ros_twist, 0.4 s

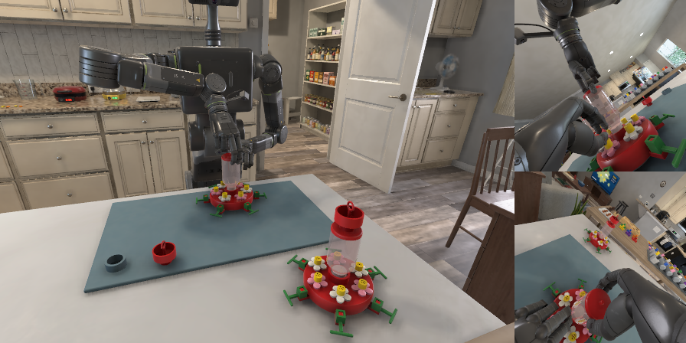R 378 -24 168, -1 2 -100, 99 14 0, 51, tips 15 14 124, 24 79 125, 6 80 125, -10 42 56, -22 42 51. L 340 5 81, 79 -24 -56, -54 16 -83, 2, tips 15 -39 123, 24 -56 125, 6 -56 125, -10 -40 66, -21 -39 59. Base. Camera 1160 -194 462, -87 29 -39, 31 95 2

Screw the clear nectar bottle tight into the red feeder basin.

right_twist: {linear: {x: 0.001, y: 0.001, z: 0.001}, angular: {x: 0.00, y: 0.00, z: -1.74}}
right_gripper: {position: 0.036}
right_thumb: {thumb_x: 0.000, thumb_y: 0.000, thumb_z: 0.000}
right_index: {index_x: 0.000, index_y: 0.000, index_z: 0.000}
right_middle: {middle_x: 0.000, middle_y: 0.000, middle_z: 0.000}
right_ring: {ring_x: 0.000, ring_y: 0.000, ring_z: 0.000}
right_little: {little_x: 0.000, little_y: 0.000, little_z: 0.000}
left_twist: {linear: {x: 0.000, y: 0.002, z: 0.000}, angular: {x: 0.00, y: 0.00, z: 0.00}}
left_gripper: {position: 0.033}
left_thumb: {thumb_x: 0.002, thumb_y: -0.002, thumb_z: -0.001}
left_index: {index_x: 0.000, index_y: 0.000, index_z: 0.000}
left_middle: {middle_x: 0.000, middle_y: 0.000, middle_z: 0.000}
left_ring: {ring_x: 0.000, ring_y: 0.000, ring_z: 0.000}
left_little: {little_x: 0.000, little_y: 0.000, little_z: 0.000}
cmd_vel: {linear: {x: 0.000, y: 0.000}, angular: {z: 0.000}}
